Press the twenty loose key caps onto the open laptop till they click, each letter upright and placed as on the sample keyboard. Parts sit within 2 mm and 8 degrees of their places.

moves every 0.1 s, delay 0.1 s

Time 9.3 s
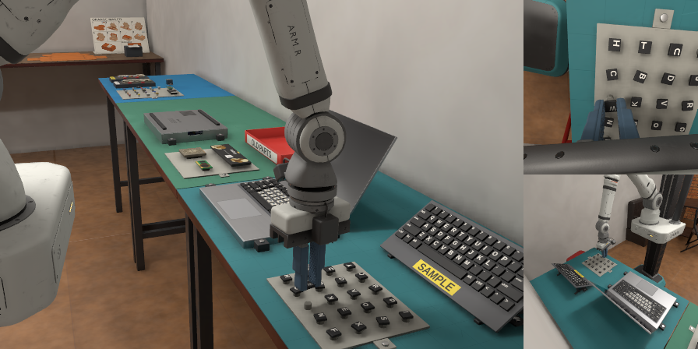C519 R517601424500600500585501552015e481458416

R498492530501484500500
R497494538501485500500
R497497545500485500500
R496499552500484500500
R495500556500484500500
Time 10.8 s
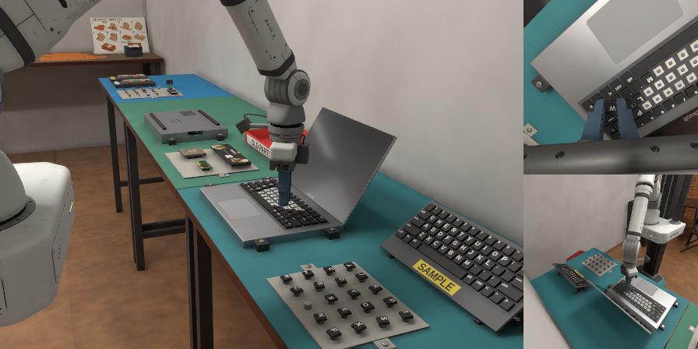C519 R513598502500600499518501598015e469468458

R496499557501485500500
R496500555500485500500
R496501549500484500500
R496500542501484500500
R497499536501484500500
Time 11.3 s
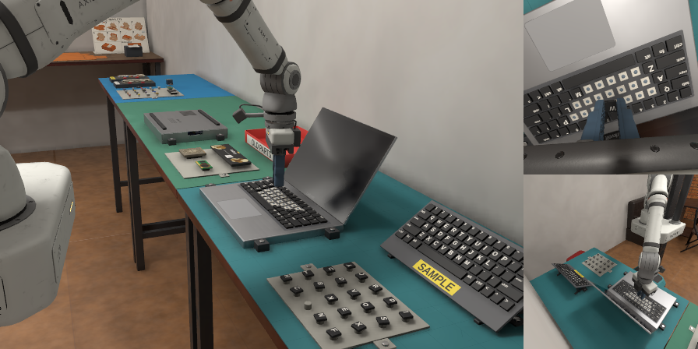C519 R511598529500600499489501599015e465481471

R498500529500486500500
R499500522500488500500
R499500515501490500500
R500499509501493500500
R500500505500496500500
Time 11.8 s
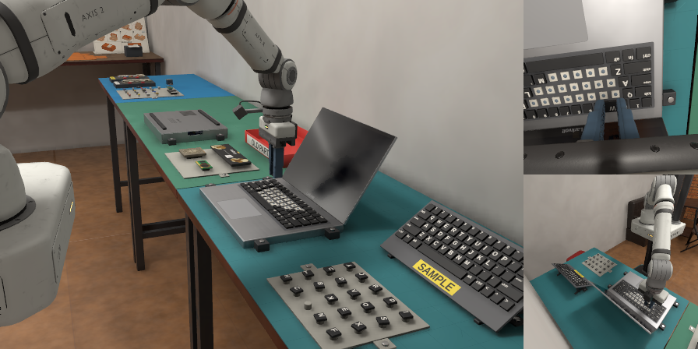C519 R510597541500600500467500594015e464490477

hold
hold
hold
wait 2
R498510501
R496519501
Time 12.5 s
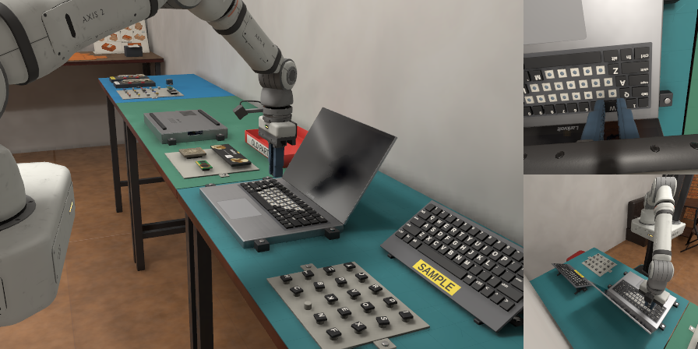C519 R510598542500600500465500594015e463491478

R496520501
R498512501
R500505500
R500502500
hold
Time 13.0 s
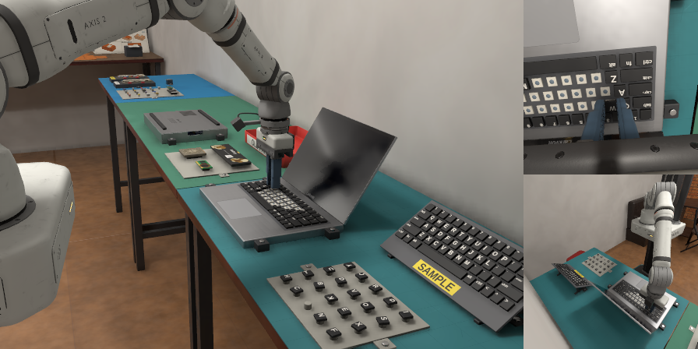C519 R509605543500600500465500594015e464496479

hold
hold
R500500500500500500510
R500500500500500500506
hold
hold
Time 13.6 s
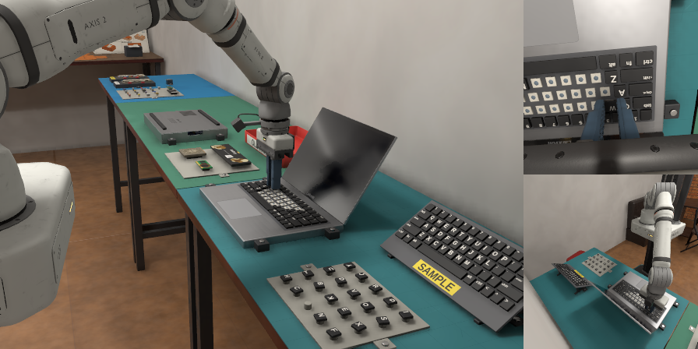C519 R509605543500600500465500594020e464496479

hold
hold
R500499500
R500497500
R500496500
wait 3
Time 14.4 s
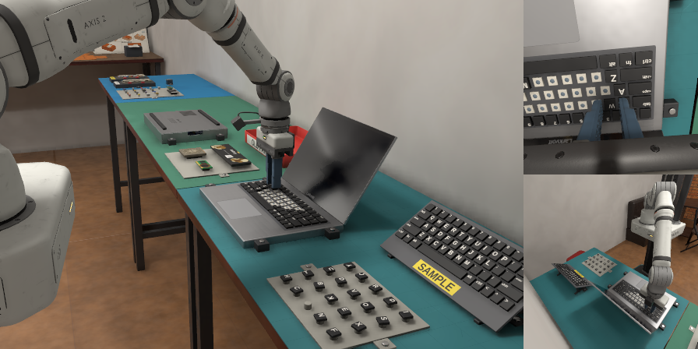C519 R509604543500600500465500594021e464495479

R500500500500500500495
hold
hold
R500500499500500500495
hold
R500499500500500500497
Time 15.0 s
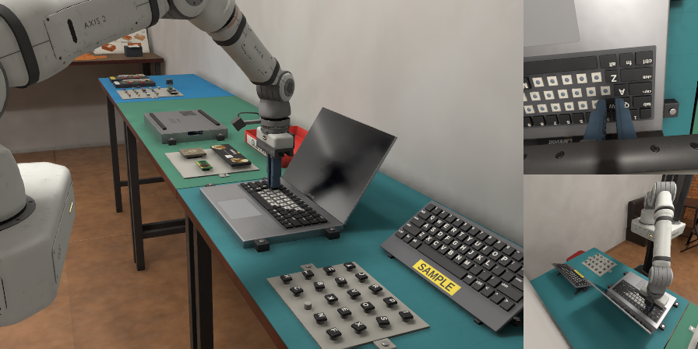C519 R509604542500600500465500594011e464495479

hold
R499500500500500500497
hold
hold
R500501500
R500504500
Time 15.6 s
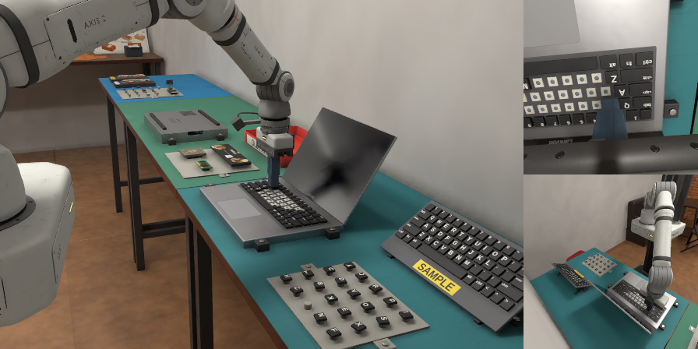C519 R509604542500600500465500594000e464495479

R500507500
R500508500
R500509500
hold
hold
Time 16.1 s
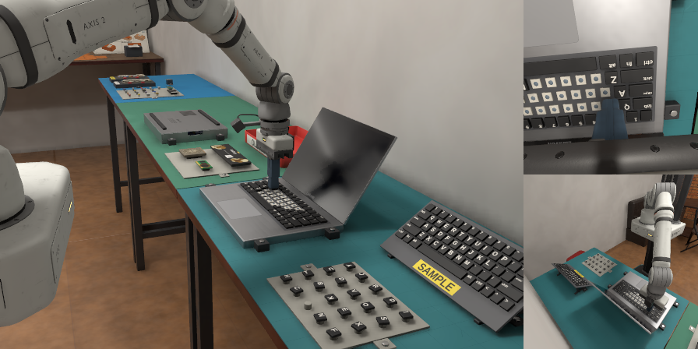C519 R509605543500600500465500594000e464496479

R501500497500500500526
R502491491
R504485479
R506482467
R508489454
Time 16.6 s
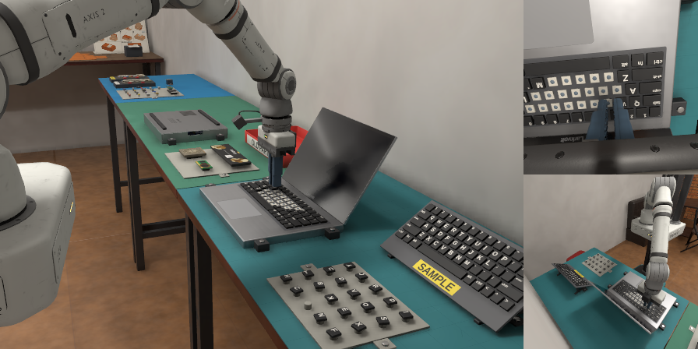C519 R510601537500600500465500594012e464491477

R510495446
R510498441
R510499441
R511500441
R511500441
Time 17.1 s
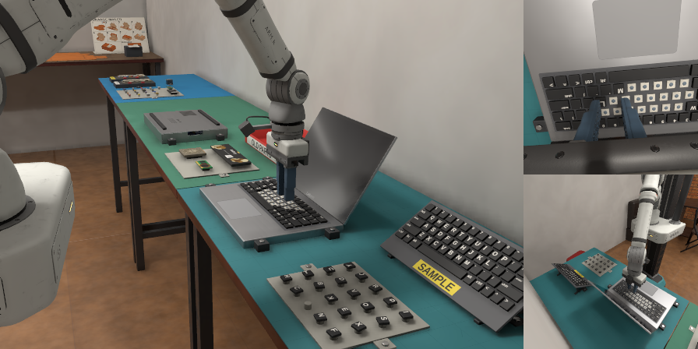C519 R515600509500600500465500594026e469475464

R511499441
R510499441
R510500441
R511500441
R511500442
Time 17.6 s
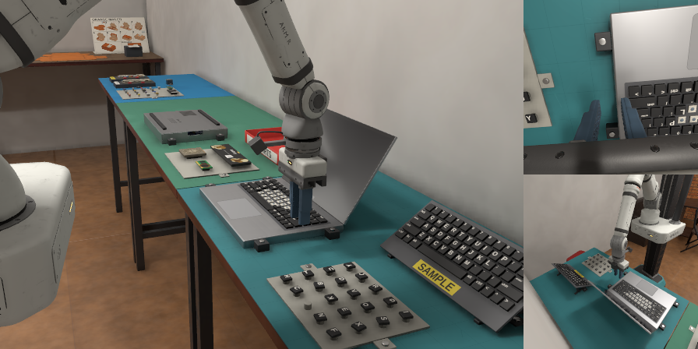C519 R520600478500600500465500594026e474466449

R510500441
R510500441
R511499441
R511500442
R511500442
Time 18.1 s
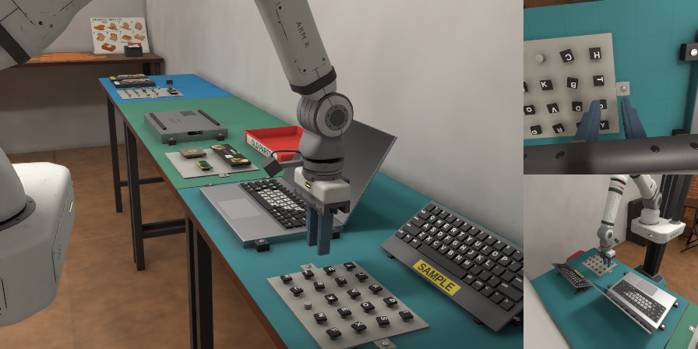C519 R525599447500600500465500594026e480461431

R510502441
R511504443
R509510452
R506515464
R503516480
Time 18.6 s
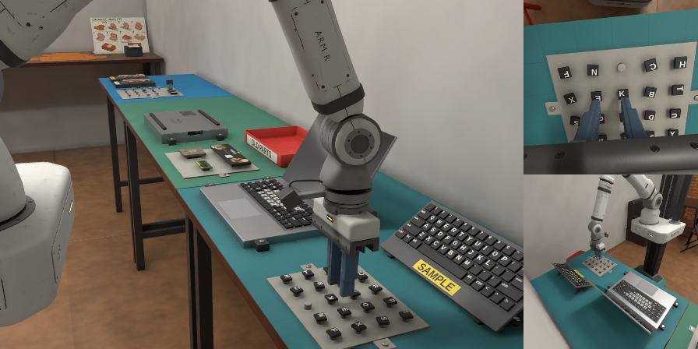C519 R530602422500600500465500594026e485462414

R502515491
R501510498500500500500
R500506500
hold
R500501500
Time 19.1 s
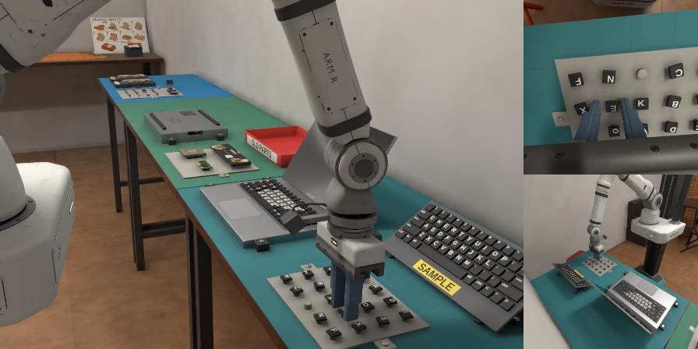C519 R530608416500600500465500594026e489466410

hold
R500500500
R500499500500500500495
hold
hold
R500500500500500500495
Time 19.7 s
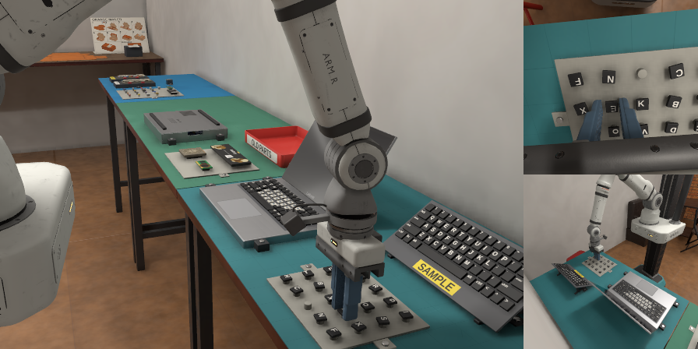C519 R531608416500600500465500594021e489466411

hold
R500500500500500500495
hold
hold
R499499500
R499496500
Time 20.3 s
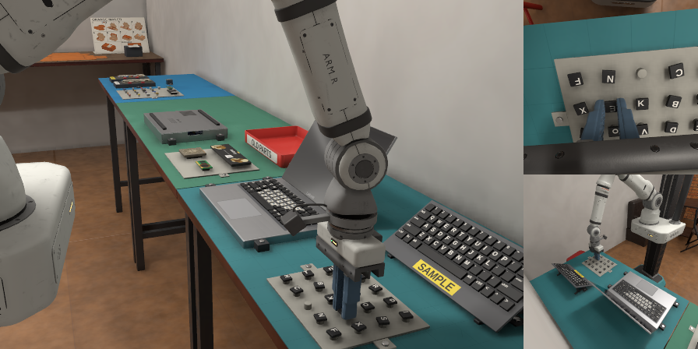C519 R531608416500600500465500594015e489467411

R500493501
R499491505
R498490511
R496490519
R495491526
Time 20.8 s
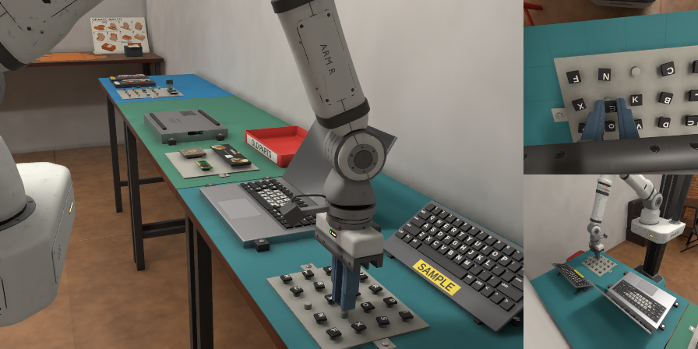C519 R530605417500600500465500594015e487464412

R494493535
R492495542
R491498549
R490499554
R490500557
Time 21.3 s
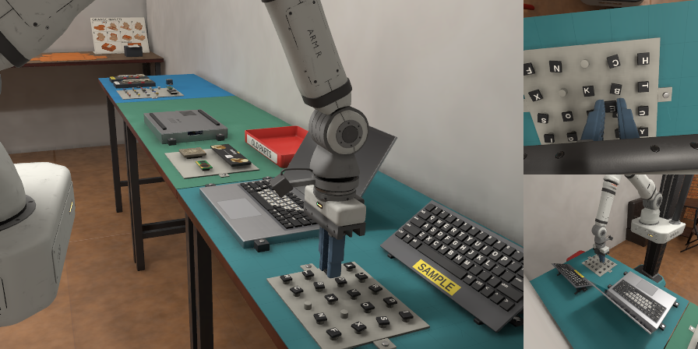C519 R527602434500600500465500594015e483462424

R490500558
R489500558
R489500557
R490500557
R490500557
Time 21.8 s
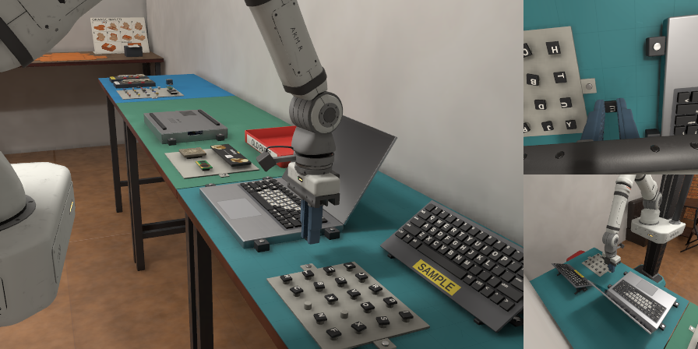C519 R523602464500600500465500594015e478465441

R490500558
R490499558
R490500557
R490500557
R489500557
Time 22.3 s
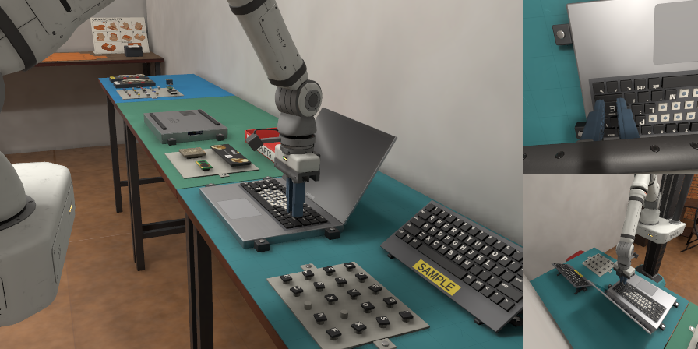C519 R518602494500600500465500594015e472472457

R490500557
R491500553
R492500547
R493500539
R494501533
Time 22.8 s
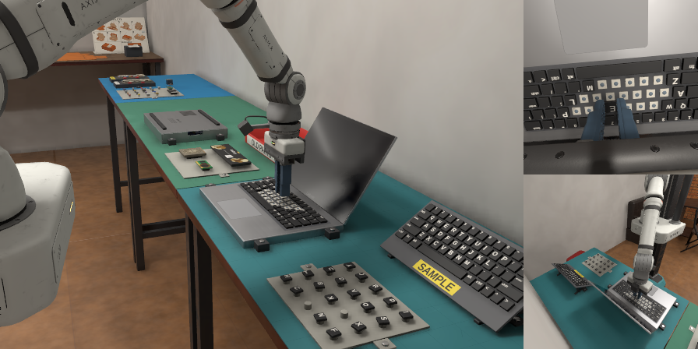C519 R513602522500600500465500594015e467483471

R495503526
R497504519
R498505512
R499505507
R499505503
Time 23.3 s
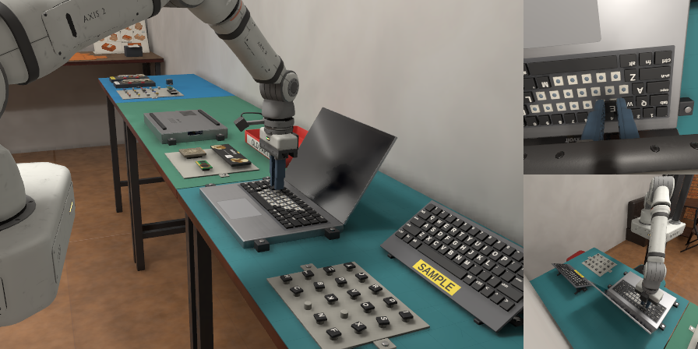C519 R511603537500600500465500594015e465491476

R500504501
R500502500
hold
hold
R500500499499500499510
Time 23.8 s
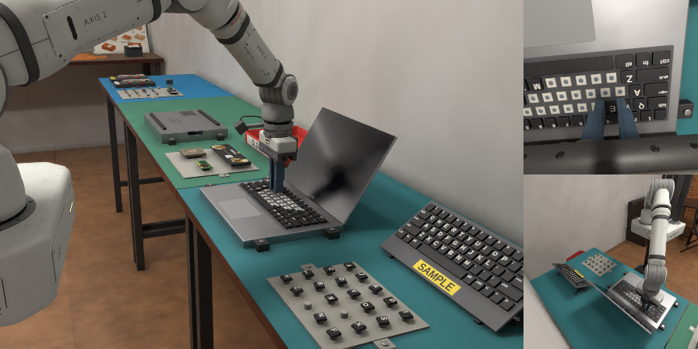C519 R511605538500600500465499594015e465493477

R500500500499500499506
R500500500500500500500
R500500500
hold
R500498500
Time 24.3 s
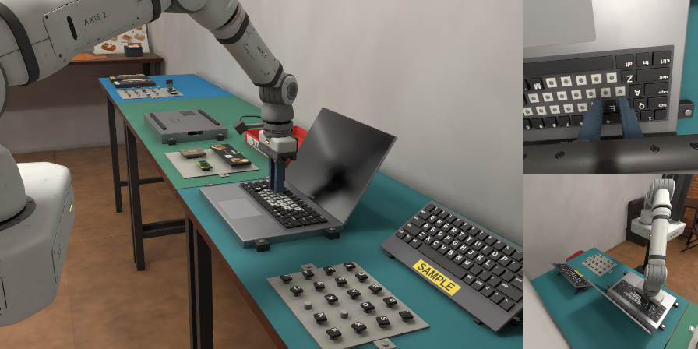C519 R511605538500600500465500594021e465493477

R500496500
hold
hold
hold
R500500500500500500495
hold
